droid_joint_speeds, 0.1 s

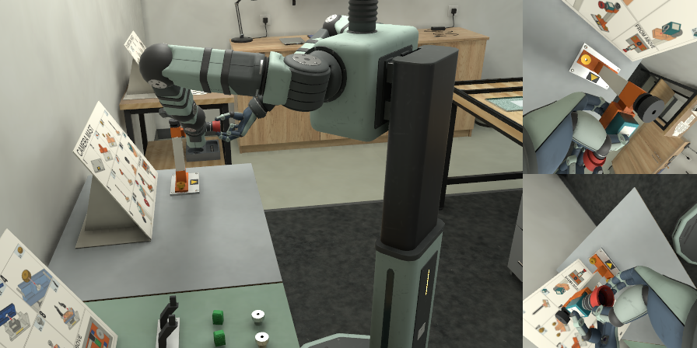R joints 95 35 57 116 6 31 101, 520 3 187, 69 72 2, 1 2 -100, 29, tips 13 18 104, 18 61 105, 3 58 105, -9 36 47. L joints 104 36 42 106 -4 13 98, 570 58 184, 65 -76 1, -3 -1 100, 33, tips 13 -14 104, 21 -60 106, 5 -60 105, -8 -37 47. Torso joints 821. Base. Camera -513 1085 710, 57 -71 -42, -79 -62 -3

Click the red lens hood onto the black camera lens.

[-0.02, -0.05, 0.01, -0.08, 0.00, -0.03, 0.01, 0.83, 0.000, 0.000, 0.000, 0.000, 0.000, 0.000, 0.000, 0.000, 0.000, 0.000, 0.000, 0.000, 0.00, 0.00, 0.00, -0.01, 0.00, -0.01, 0.00, 0.78, 0.000, 0.000, 0.000, -0.007, 0.012, -0.008, 0.000, 0.000, 0.000, 0.000, 0.000, 0.000, 0.000, 0.000, 0.000, 0.00]
